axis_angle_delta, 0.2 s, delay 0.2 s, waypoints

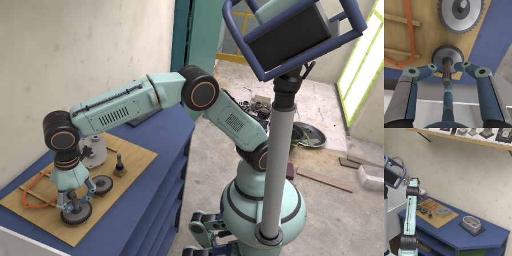R 461 353 944, 2 0 -100, -87 49 -2, 30, tips 0 -23 147, 20 12 146, -20 12 146. Base. Camera 86 788 1607, 12 -80 -59, -97 -23 11

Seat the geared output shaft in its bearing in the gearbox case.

position: 0.1 -0.1 -0.3; gripper: 2.1; thumb: 0.0 0.5 0.0; index: -0.4 -0.2 0.0; middle: 0.4 -0.2 0.0
base: 0.0 0.0 0.0
